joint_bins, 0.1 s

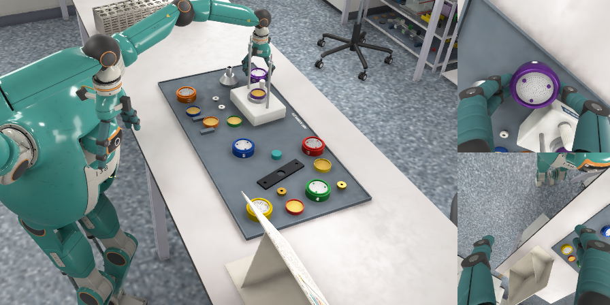R joints -12 146 63 97 -36 100 141, 319 -191 367, 0 0 -100, 1 100 0, 126, tips 0 -75 146, 12 74 147, -12 74 147. L joints 97 89 -116 48 -55 76 -43, 420 688 56, -1 0 -100, 97 -23 -1, 68, tips 0 46 146, 12 -40 146, -12 -40 146. Torso joints 471. Base. Camera 837 -962 1108, -23 72 -65, 95 32 1

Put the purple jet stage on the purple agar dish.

128 128 128 128 128 128 128 255 128 128 128 128 128 128 128 128 128 134 127 130 127 123 135 124 108 128 128 128 128 128 128 128 128 128 128 128 128 128
